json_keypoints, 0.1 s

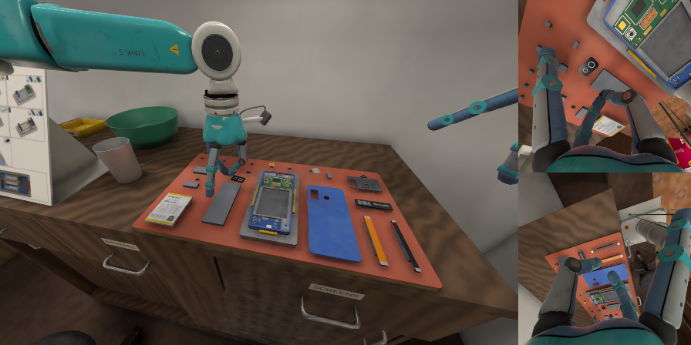R 362 -217 187, 1 1 -100, -46 89 0, 16, tips 0 -15 123, 96 0 109, 0 15 123, -96 0 109. L 445 152 66, -5 1 -100, -10 -99 0, 0, tips 0 6 122, 82 0 119, 0 -7 122, -76 0 122. Base. Camera 161 19 292, 78 18 -60, 22 -98 0
{"right": {"points": [360.6, -218.3, 306.6, 370.2, -233.5, 186.5, 353.3, -201.4, 186.6], "thumb": [0.0, -14.9, 123.1], "index": [96.0, 0.0, 108.8], "middle": [0.0, 14.8, 123.1], "ring": [-95.9, 0.0, 108.8]}, "left": {"points": [451.0, 151.3, 186.2, 444.1, 142.2, 66.3, 446.2, 162.0, 66.3], "thumb": [0.0, 5.6, 122.0], "index": [82.5, 0.0, 119.1], "middle": [0.0, -7.2, 122.2], "ring": [-76.1, 0.0, 121.7]}, "base": [0.0, 0.0, 0.000]}

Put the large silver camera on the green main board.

{"right": {"points": [360.8, -218.5, 306.3, 370.2, -233.6, 186.2, 353.4, -201.6, 186.3], "thumb": [0.0, -14.8, 123.1], "index": [96.6, 0.0, 108.8], "middle": [0.0, 14.3, 123.6], "ring": [-96.5, 0.0, 108.8]}, "left": {"points": [467.3, 108.3, 186.3, 464.1, 98.5, 66.4, 464.8, 118.5, 66.4], "thumb": [0.0, -0.7, 118.6], "index": [82.8, 0.0, 118.7], "middle": [0.0, 4.1, 115.7], "ring": [-75.7, 0.0, 121.9]}}
